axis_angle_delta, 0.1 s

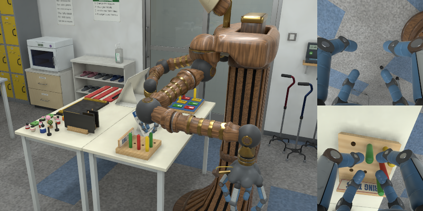R 419 162 925, -1 0 -100, 56 83 0, 41, tips 0 -30 179, 30 0 180, 0 30 179, -31 0 179. L -225 738 995, 0 0 -100, 97 -23 0, 80, tips 0 49 179, 49 0 179, 0 -50 179, -50 0 179. Base. Camera -312 1719 1755, 37 -85 -37, -92 -40 1

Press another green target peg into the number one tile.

right position: 0.0 0.0 -2.8; rotation: 0.32 -0.95 -0.05 0.4; gripper: 3.2; thumb: 0.0 0.5 0.0; index: -0.6 0.0 -0.1; middle: 0.0 -0.6 -0.1; ring: 0.6 0.0 -0.1
left position: 0.0 0.0 0.0; gripper: 8.0; thumb: 0.0 0.0 0.1; index: 0.0 0.0 0.0; middle: 0.0 0.0 0.0; ring: 0.0 0.0 0.0
base: 0.0 0.0 0.0
